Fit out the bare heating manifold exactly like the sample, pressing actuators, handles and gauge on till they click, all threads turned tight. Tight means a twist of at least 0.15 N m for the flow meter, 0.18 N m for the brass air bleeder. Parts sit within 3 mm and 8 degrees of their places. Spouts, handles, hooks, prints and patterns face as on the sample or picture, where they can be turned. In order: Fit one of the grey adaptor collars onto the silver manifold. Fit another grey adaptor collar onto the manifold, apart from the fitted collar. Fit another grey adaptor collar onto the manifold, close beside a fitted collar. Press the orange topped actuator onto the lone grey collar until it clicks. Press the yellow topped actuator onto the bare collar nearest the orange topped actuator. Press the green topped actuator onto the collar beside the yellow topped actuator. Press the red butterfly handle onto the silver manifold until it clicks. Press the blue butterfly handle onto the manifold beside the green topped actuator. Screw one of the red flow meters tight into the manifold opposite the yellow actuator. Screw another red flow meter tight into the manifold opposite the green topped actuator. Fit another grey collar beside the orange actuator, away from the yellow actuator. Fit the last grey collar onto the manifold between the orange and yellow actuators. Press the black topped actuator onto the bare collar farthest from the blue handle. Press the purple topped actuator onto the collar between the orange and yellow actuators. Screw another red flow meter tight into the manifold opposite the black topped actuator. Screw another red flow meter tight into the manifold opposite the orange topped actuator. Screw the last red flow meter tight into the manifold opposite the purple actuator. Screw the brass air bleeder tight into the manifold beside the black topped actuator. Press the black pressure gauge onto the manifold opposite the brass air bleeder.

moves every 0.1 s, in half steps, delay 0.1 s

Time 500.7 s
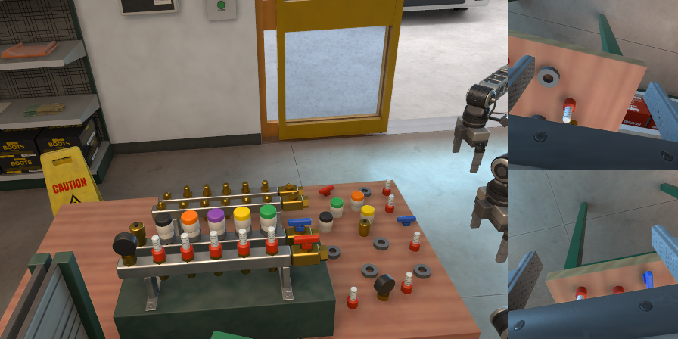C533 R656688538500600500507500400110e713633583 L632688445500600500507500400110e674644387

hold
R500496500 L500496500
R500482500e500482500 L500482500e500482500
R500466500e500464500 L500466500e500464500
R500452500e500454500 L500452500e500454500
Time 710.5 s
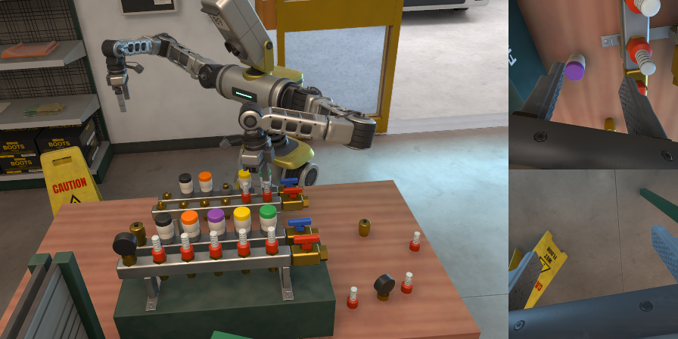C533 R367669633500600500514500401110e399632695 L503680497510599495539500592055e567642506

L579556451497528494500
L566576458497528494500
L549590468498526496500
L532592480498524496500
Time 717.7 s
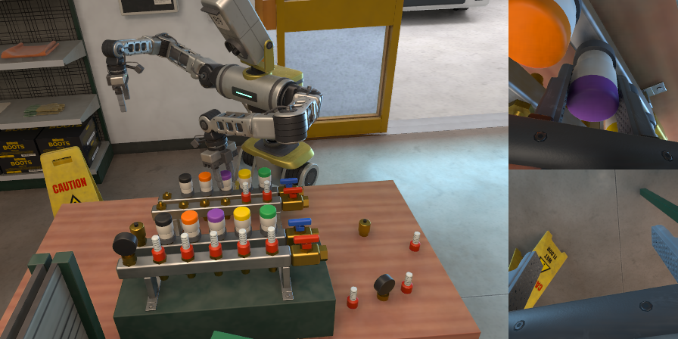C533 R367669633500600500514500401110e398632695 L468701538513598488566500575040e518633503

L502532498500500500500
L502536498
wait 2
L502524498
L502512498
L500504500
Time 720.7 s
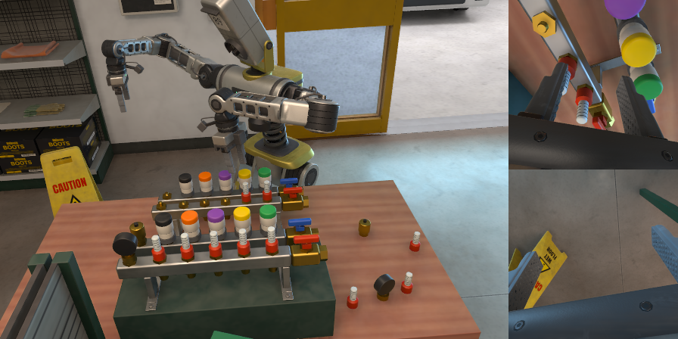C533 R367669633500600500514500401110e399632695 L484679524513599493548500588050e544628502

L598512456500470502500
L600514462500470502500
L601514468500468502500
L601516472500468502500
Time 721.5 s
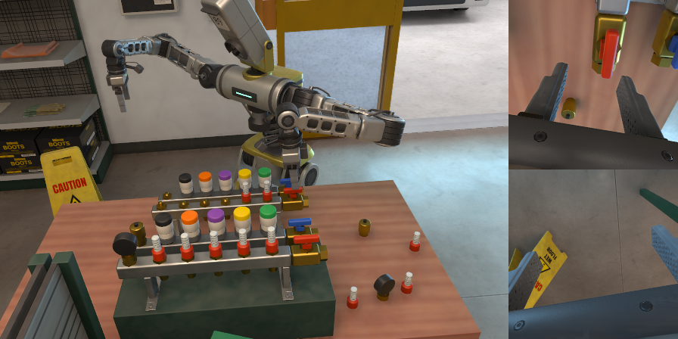C533 R367669633500600500514500401110e399632695 L528685511509600500503500600050e591650523

L604516474500468502500
L601516472500466502500
L601516470498466502500e549512589
L603514468498468502500e542484586
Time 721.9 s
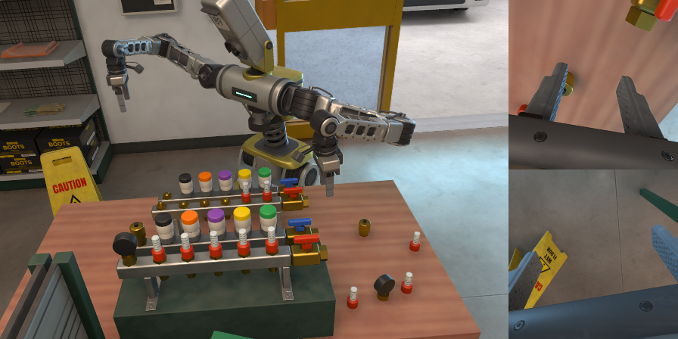C533 R367669633500600500514500401110e398632695 L550689506506600502478499598050e603658543

L603514466498468502500e533468577
L601514464498468502500e524462564
Re500498500 L601514464498470502500e516452552
L600516462498470502500e508452537
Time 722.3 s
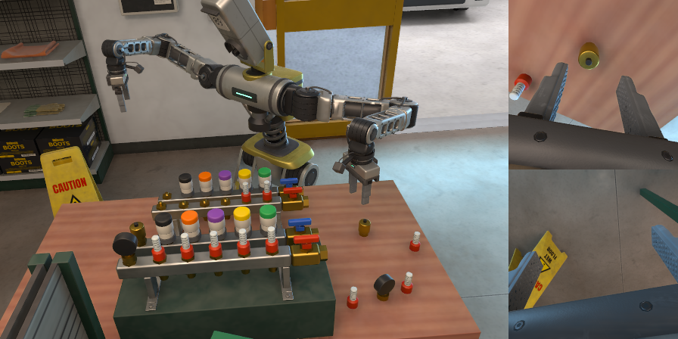C533 R367669633500600500514500401110e399632695 L572692499504600503456499590050e608650557

L598518460496470502500e505470526
L596522461496470502500
L594530461498472502500
L590540461498474500500
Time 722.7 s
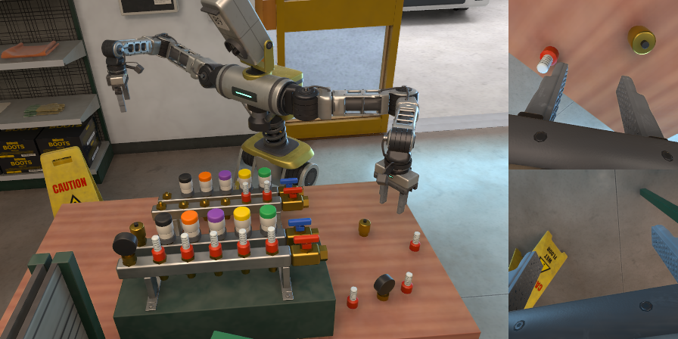C533 R367670633500600500514500401110e398632695 L594697491501600502437499578050e609645560

L575550467498476500500
L556556475498478500500e498518486
L530548484498484500500
L511536493498492500500
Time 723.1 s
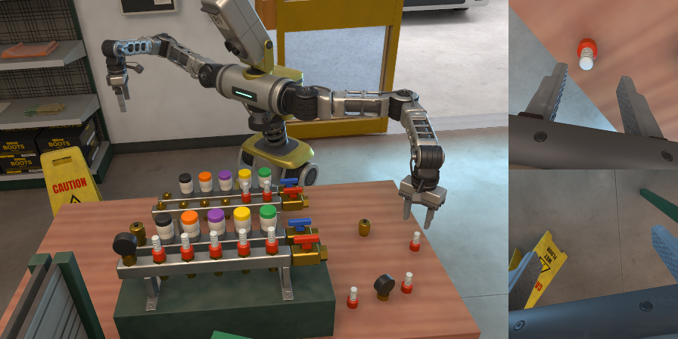C533 R367669633500600500514500401110e398632695 L607707485500600501426500567050e608648557

L502520498498496500500
hold
hold
hold
L500520500
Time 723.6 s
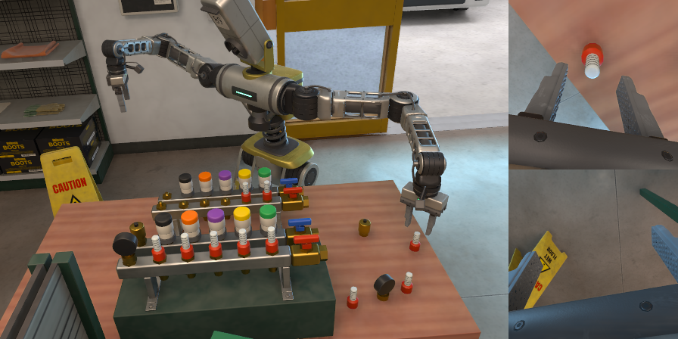C533 R367670633500600500514500401110e398632695 L607710485500600500425500566050e608648557

L502544502
L502560500
L502566500
L500556500e497516494
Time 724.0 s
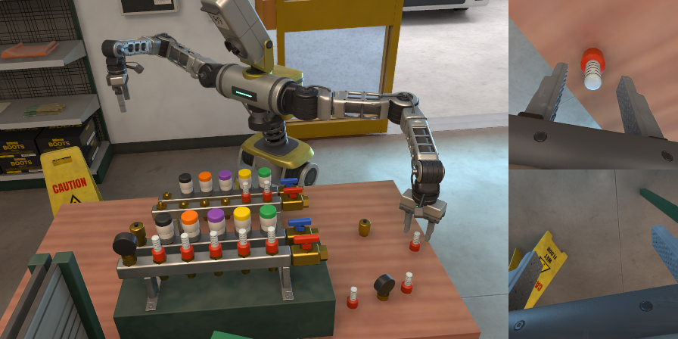C533 R367669633500600500514500401110e398632695 L607720485500600500425500566050e608649555

L500542502
L500524500
L500510500500500500460
L500504500500500500460
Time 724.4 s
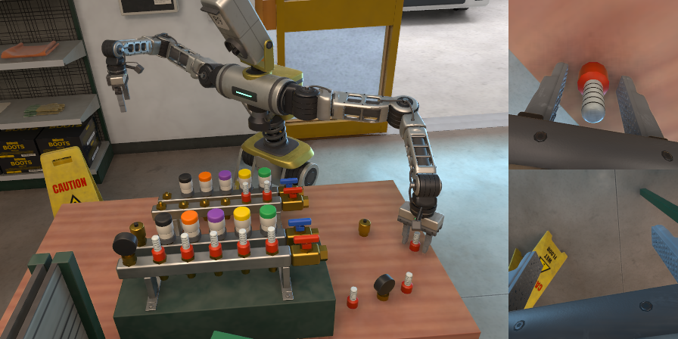C533 R367669633500600500514500401110e398632695 L607728485500600500425500566050e608651554

L500502500500500500460
L500502500500500500490
L500502500500500500490
L500502500500500500490
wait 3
L496484500500498500500
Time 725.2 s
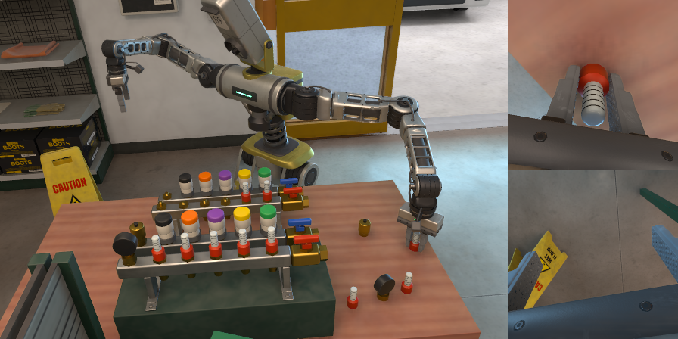C533 R367670633500600500514500401110e398632695 L607728486500600500425500566027e608651554

L486464502500492500500
L457448507500484500500
L427444513500476500500e506492513
L409452517500472500500
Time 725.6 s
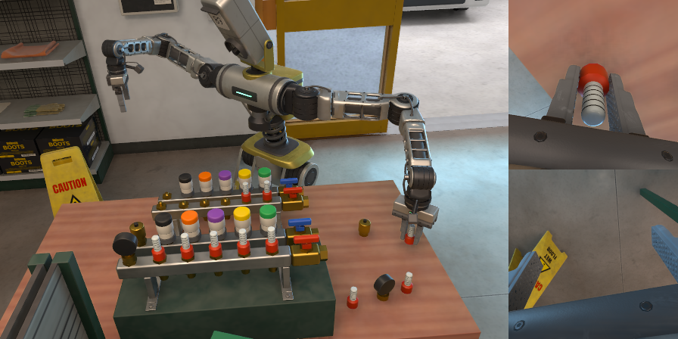C533 R367670633500600500514500401110e398632695 L599718487500600500418500557027e608649557

L399464518500470500500
L395474516502468500500
L393478515502468502500e493502473
L393480515500468502500e490508467
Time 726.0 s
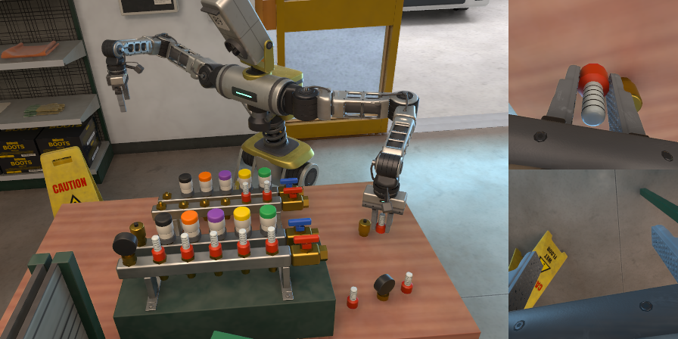C533 R367670633500600500514500401110e398632695 L576712490501600500407500537027e608648554

L393482517500466502500
L393482517500464500500
L393482513500464500500
L392484511500464502500
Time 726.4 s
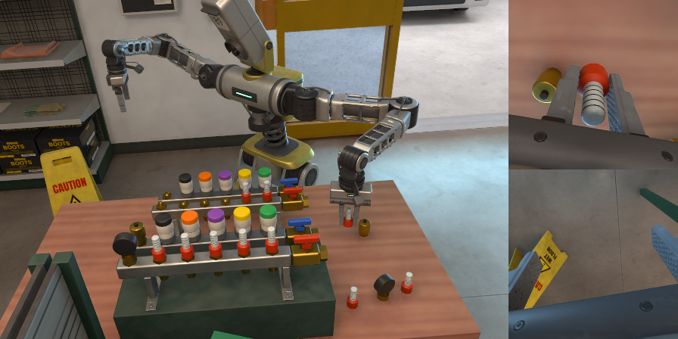C533 R367669633500600500514500401110e399632695 L553707493501600500401501512027e604648544

L392484511500464502500
L392482511500464500500
L392482509502464500500
L390482507500464502500
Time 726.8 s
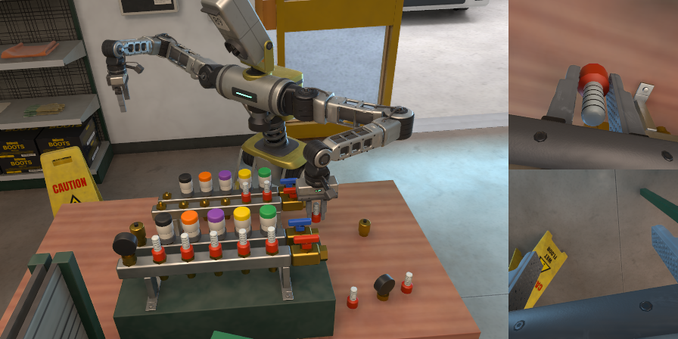C533 R367669633500600500514500401110e399632695 L530704495501600500401501486027e594649527

L392482505500462502500
L392482505500462500500
Re500500500 L392482503500464500500e410496434
L392482505500464500500
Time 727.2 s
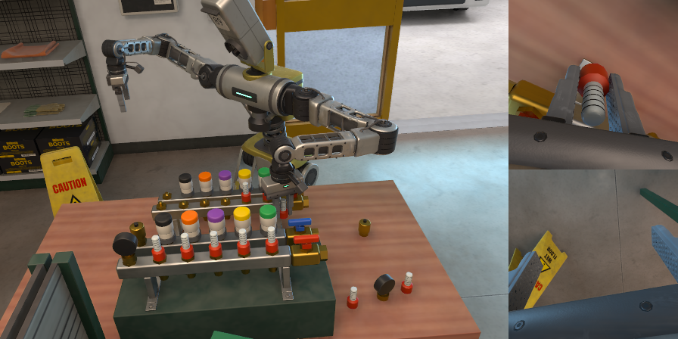C533 R367669633500600500514500401110e399632695 L506700495500600500408500460027e576650511

L392482505500464500500
L392482505500464502500
L392482507498466502500
L392482511498466500500
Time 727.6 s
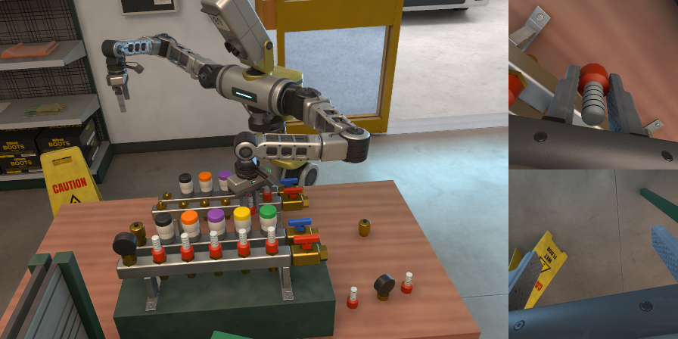C533 R367669633500600500514500401110e399632695 L480696497500600500424500435027e554648501

L393482513500466500500
L393482519500468502500e399482494
L396484524500468502500
L397486532500470502500
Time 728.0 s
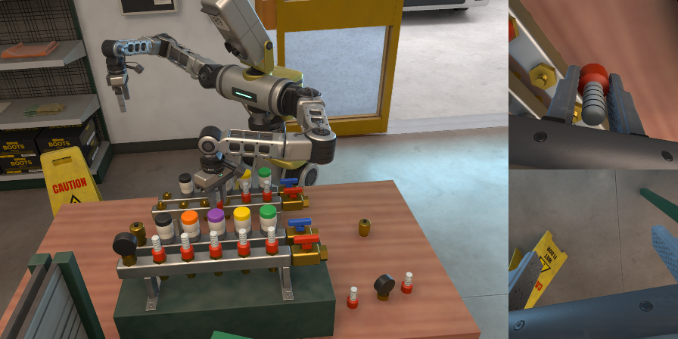C533 R367669633500600500514500401110e399632695 L459692500500600500440500420027e531645499

L400492540500470500500
L413500544498474500500
L427506545498478500500
L452514534500484502500
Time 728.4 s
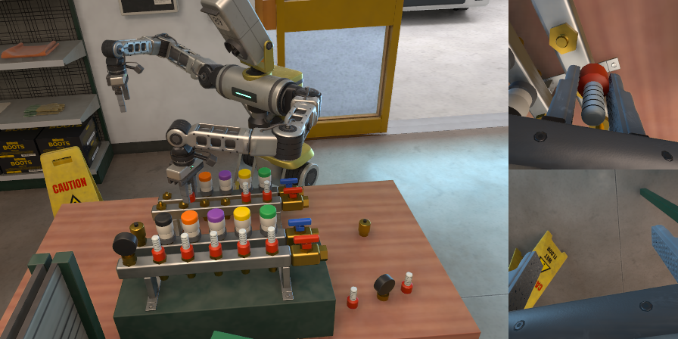C533 R367670633500600500514500401110e399632695 L440692509500600500457500410027e512644503

L474518519500490502500
L491514507
hold
hold
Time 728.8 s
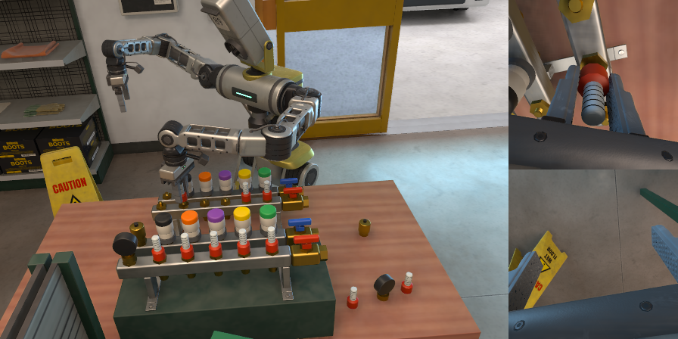C533 R367669633500600500514500401110e399632695 L437694511500600500461500408027e508645504

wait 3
L502498500
hold
hold
L500500498
hold
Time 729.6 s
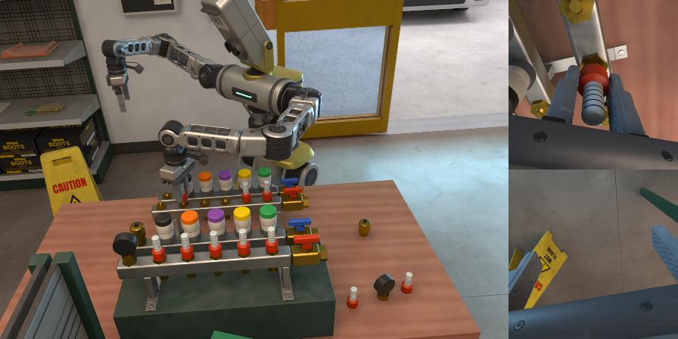C533 R367669633500600500514500401110e398632695 L437694511500600500461500408027e509645504

hold
L500504500
L500508502
L500510502
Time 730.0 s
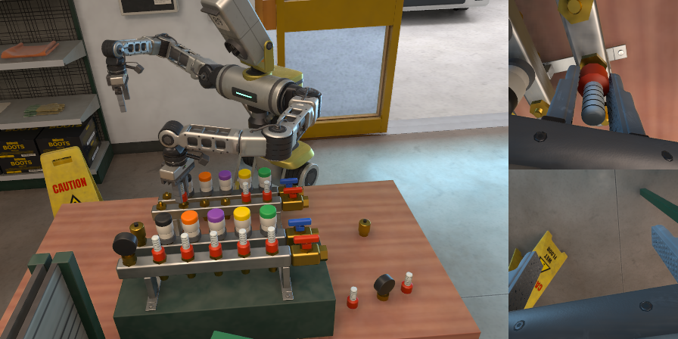C533 R367669633500600500514500401110e398632695 L437695511500600500461500408027e509646504

L500510500
L500510500
L500510500
L500508500
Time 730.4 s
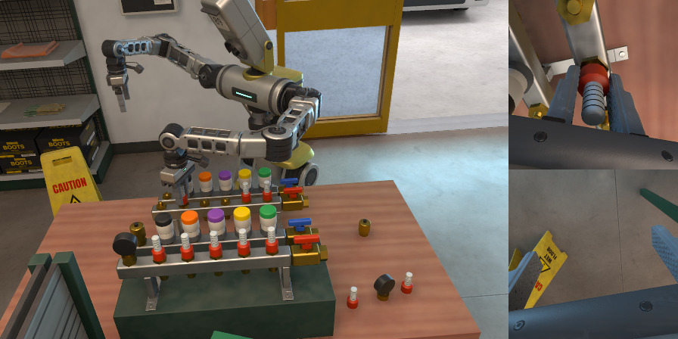C533 R367669633500600500514500401110e399632695 L437697511500600500461500408027e509647504

hold
hold
L502504500500542500500
L502504500500586500500
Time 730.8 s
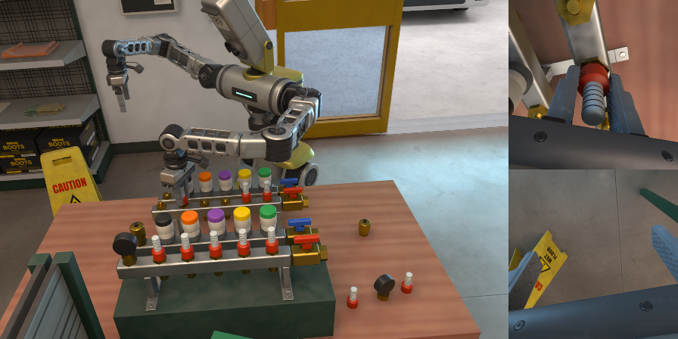C533 R367670633500600500514500401110e398632695 L437697511499600500451500413027e509647504

L502504500500604500500
L500504498500606500500
L500504498500608500500
L500502498500608500500
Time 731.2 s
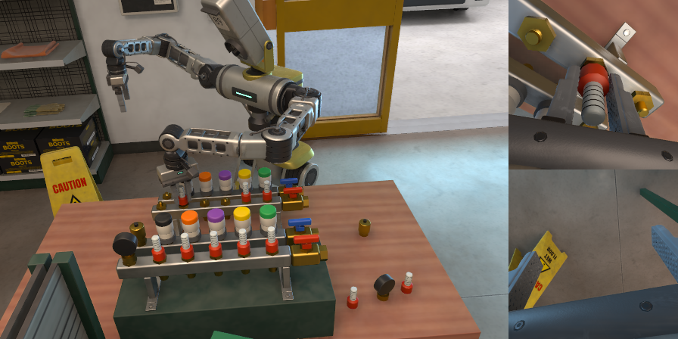C533 R367669633500600500514500401110e399632695 L437697511500600500404500472027e508647504

L500502498500608500500
L500502498500606500500
L500502498500606500500
L500502498500606500500
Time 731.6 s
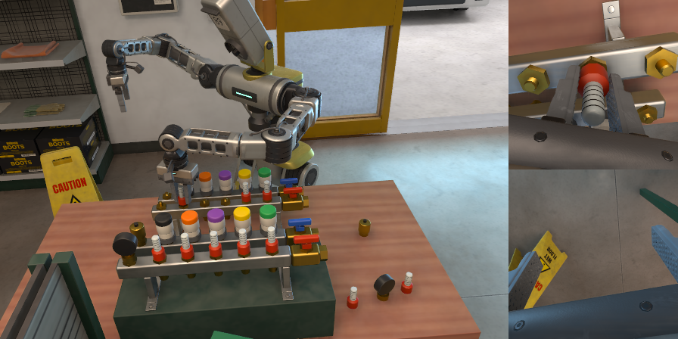C533 R367669633500600500514500401110e398632695 L437697511500600500413500549027e508648504

L500502498500606500500
L500502498500606500500
L500502498500606500500
L500502498500606500500
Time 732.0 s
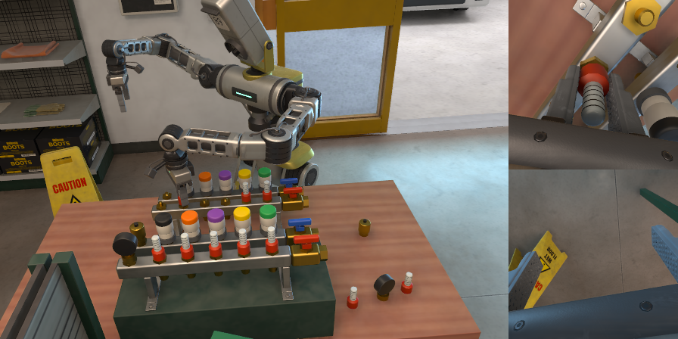C533 R367669633500600500514500401110e398632695 L437697511500600500473500596027e508648504

L500502498500606500500
L500502498500606500500
L500502498500606500500
L500502500500606500500
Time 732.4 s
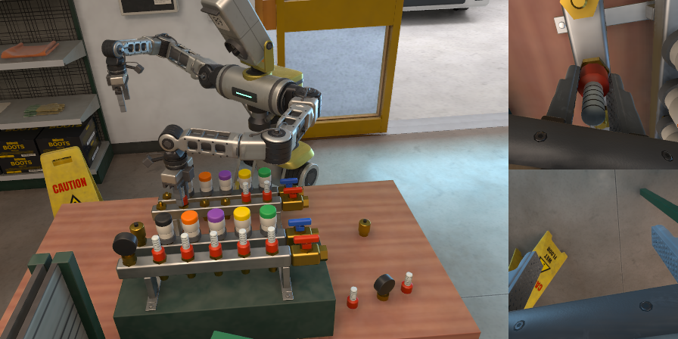C533 R367669633500600500514500401110e398632695 L437697511500600500550500587027e508648504

L500500500500606500500
L500500500500606500500
L500500500500606500500
L500500500500604500500
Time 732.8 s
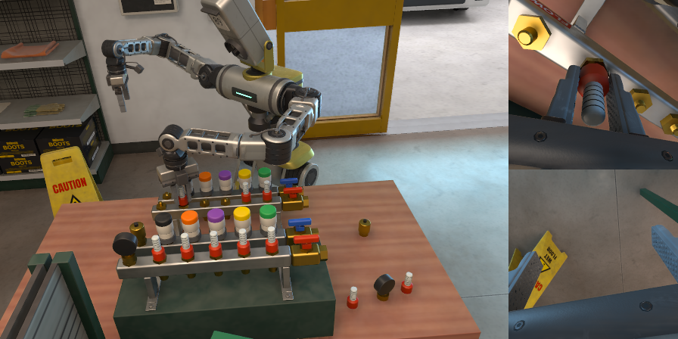C533 R367669633500600500514500401110e398632695 L437697511500600500597500526027e508648504

L500500500500604500500
L500500500500606500500
L500500500500606500500
L500500500500606500500
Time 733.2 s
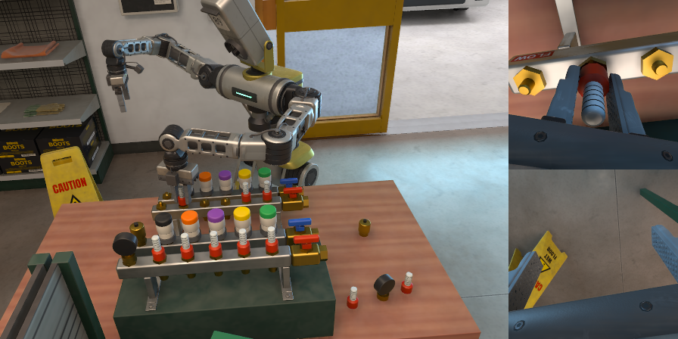C533 R367669633500600500514500401110e398632695 L437697511500600500587500451027e508649504

L500500500500606500500
L500500500500606500500
L500500500500606500500
L500500500500598500500
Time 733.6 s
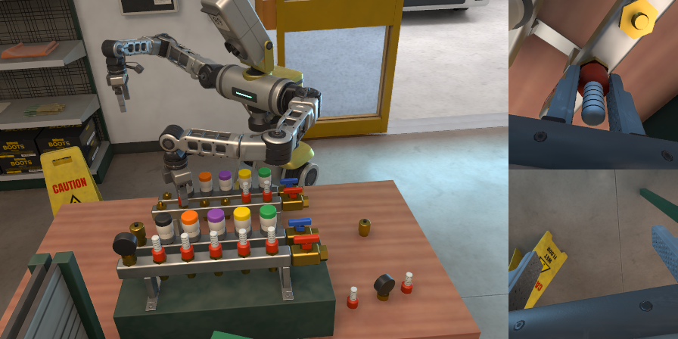C533 R367669633500600500514500401110e399632695 L437698511500600500526500404027e508649504

L500500498500562500500
hold
L500500498500504500500
hold
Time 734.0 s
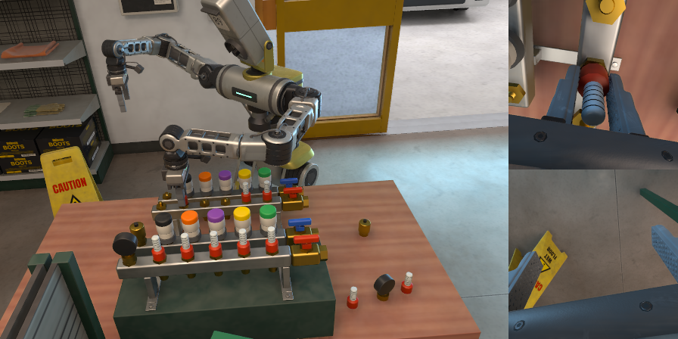C533 R367669633500600500514500401110e399632695 L437698511500600500498500400027e508649504

hold
L500500498500500500510
L500500498500500500509
hold
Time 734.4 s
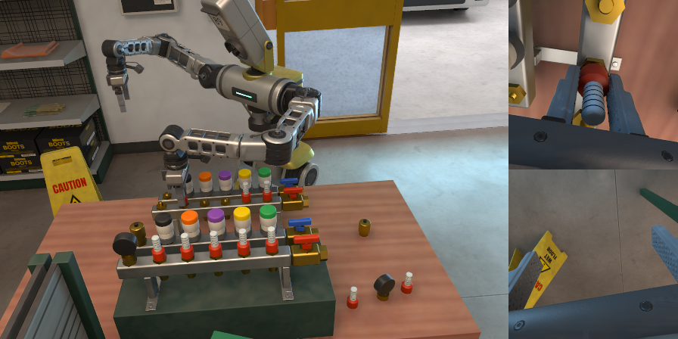C533 R367669633500600500514500401110e398632695 L437698511500600500498500400036e508649504

hold
L500500502500492500500
L500500502500454500500e502494500
L500500500500416500500
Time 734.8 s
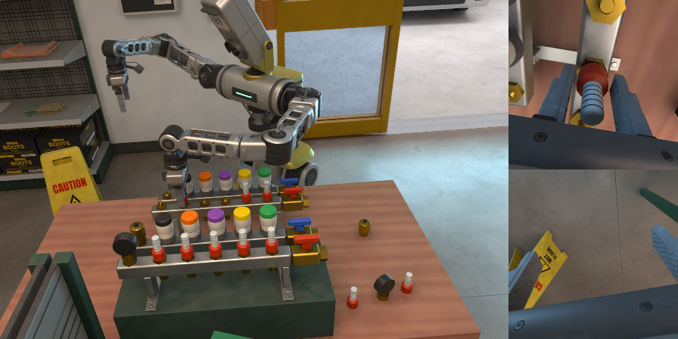C533 R367669633500600500514500401110e398632695 L437698511500600500512500401036e508648504

L500498500500398500500
L500500500500394500500
L500500500500394500500
L500500500500394500500
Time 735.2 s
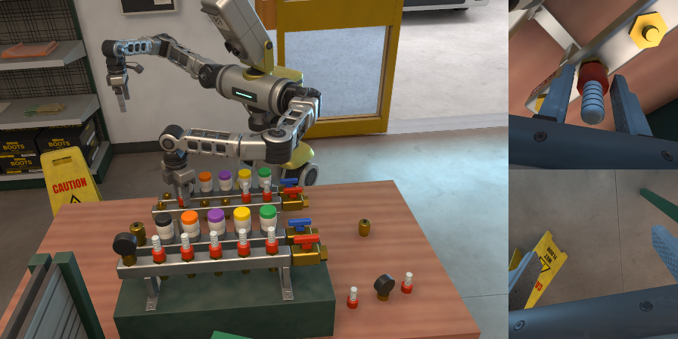C533 R367670633500600500514500401110e398632695 L437697511500600499578500437036e508648504

L500500500500394500500
L500500500500392500500
L500500500500392500500
L500500500500394500500
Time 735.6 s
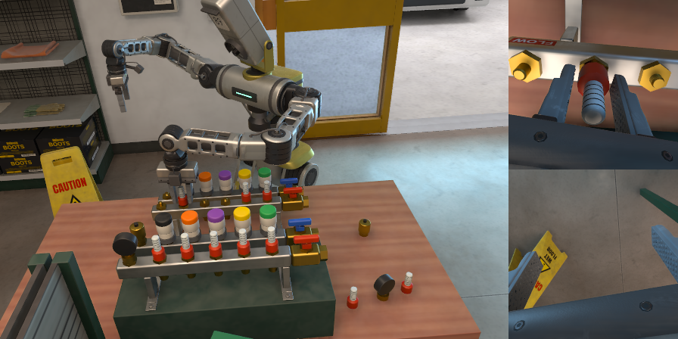C533 R367669633500600500514500401110e398632695 L437697511500600500599500512036e508648504

L500500500500394500500e504496500
L500500500500394500500
L500500500500394500500
L500500500500394500500
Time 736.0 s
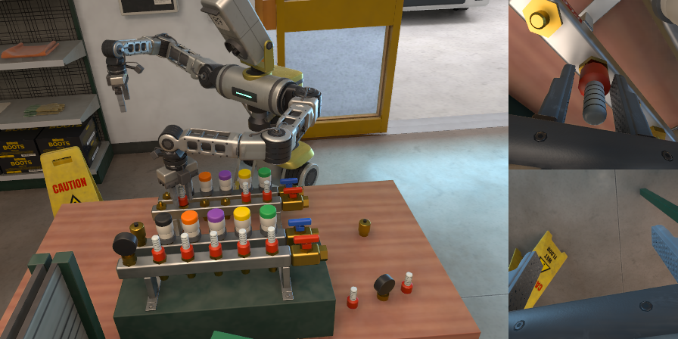C533 R367669633500600500514500401110e398632695 L437697511501600500561500579036e508648504

L500500500500394500500
L500500500500394500500
L500500500500392500500
L500500500500392500500
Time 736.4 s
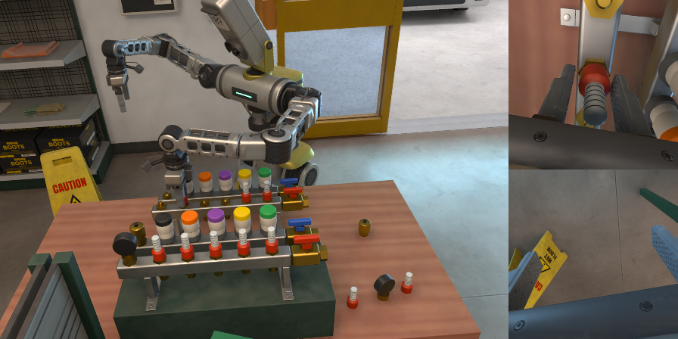C533 R367669633500600500514500401110e398632695 L437697511500600500487500599036e508648504

L500500500498394500500
L500500502498394500500
L500500502500394500500e502492500
L500500500500394500500
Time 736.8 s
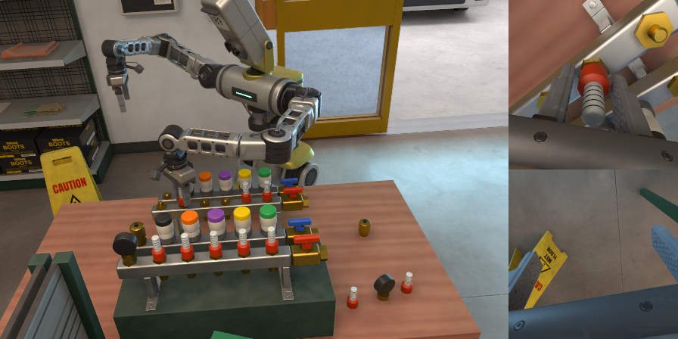C533 R367669633500600500514500401110e398632695 L437698511500600500420500560036e508647504

L500500498500394500500
L500500500500394500500
L500500500500392500500
L500500500500392500500
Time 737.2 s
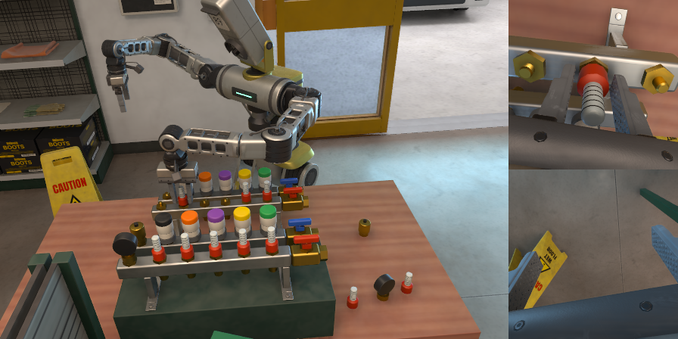C533 R367669633500600500514500401110e398632695 L437697511500600500401500485036e508647504

L500500500500394500500
L500500500500394500500
L500500500500394500500
L500500500500400500500
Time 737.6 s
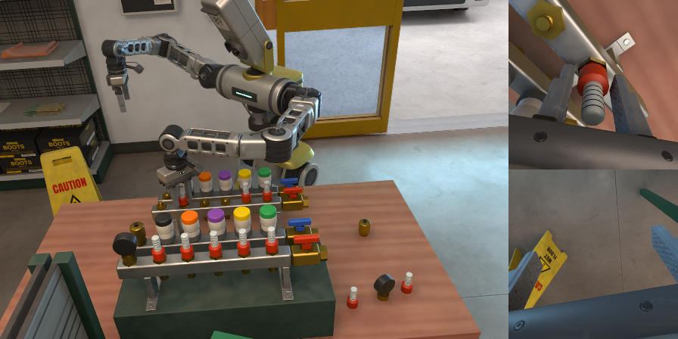C533 R367669633500600500514500401110e398632695 L437697511500600500441500419036e508647504

L500500500500438500500
L500500500500478500500
hold
L500500500500500500464
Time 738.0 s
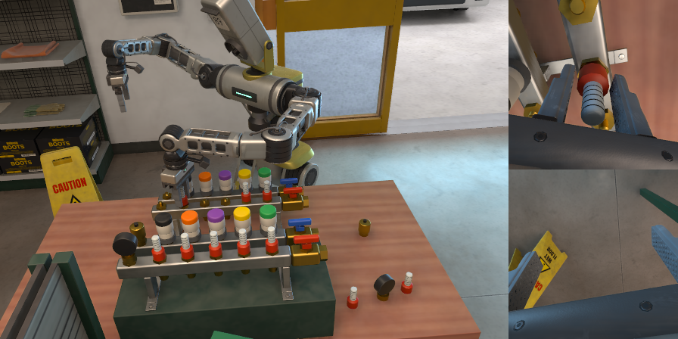C533 R367669633500600500514500401110e398632695 L437697511500600500465500406036e508647504

hold
hold
hold
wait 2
L500500498500544500500
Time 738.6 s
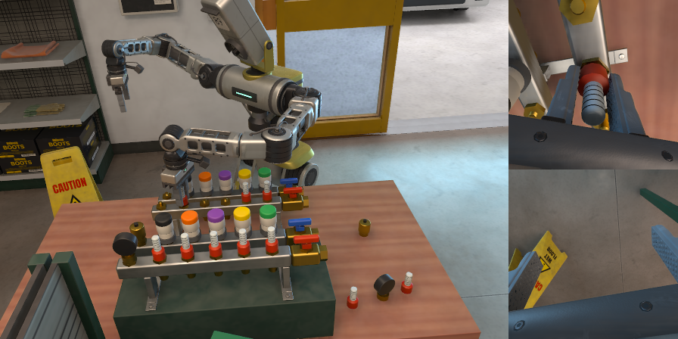C533 R367669633500600500514500401110e398632695 L437697511500600500465500406027e508647504

L500500498500588500500
L500500498500604500500
L500500498500606500500
L500500498500606500500
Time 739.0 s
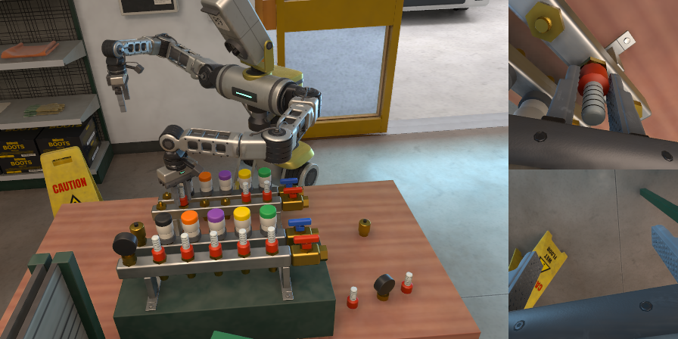C533 R367669633500600500514500401110e398632695 L437698511500600500413500451027e508648504

L500500498500606500500
L500500498500606500500
L500500498500606500500
L500500498500608500500
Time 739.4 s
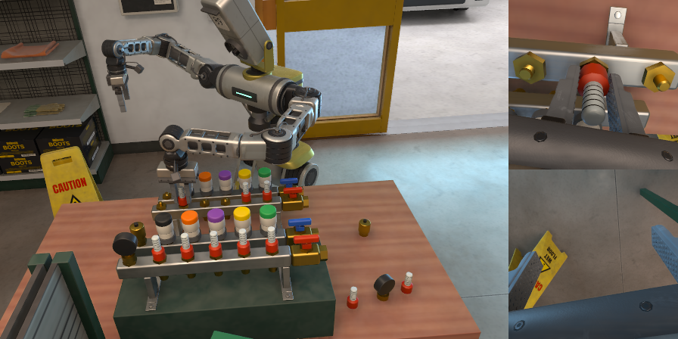C533 R367669633500600500514500401110e398632695 L437698511500600500404500528027e508648504

L500498498500608500500
L500498498500606500500
L500498498500606500500
L500498498500606500500
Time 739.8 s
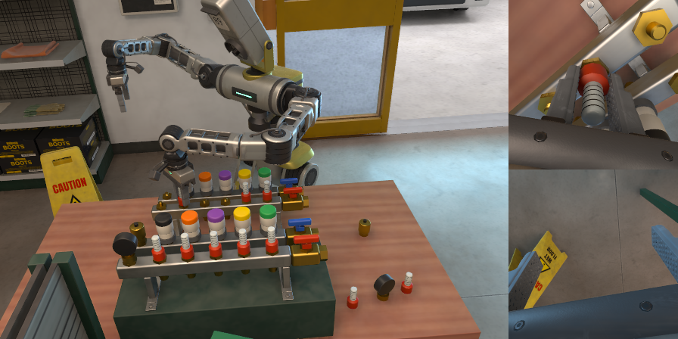C533 R367669633500600500514500401110e398632695 L437698511500600500453500588027e508648504

L500498498500606500500
L500498498500606500500
L500498498500606500500
L500498498500608500500
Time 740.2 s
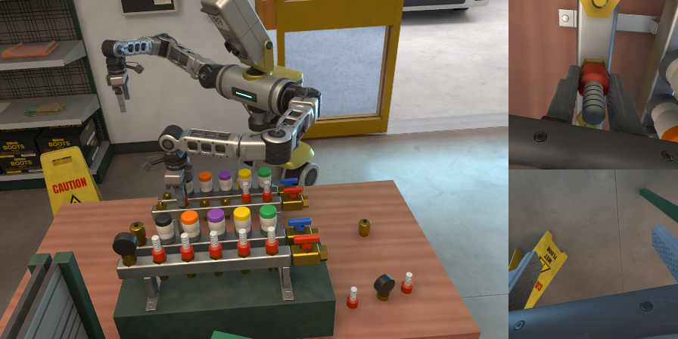C533 R367669633500600500514500401110e398632695 L437698511500600500529500596027e508648504

L500498498500608500500
L500498498500606500500
L500498498500606500500
L500498498500606500500
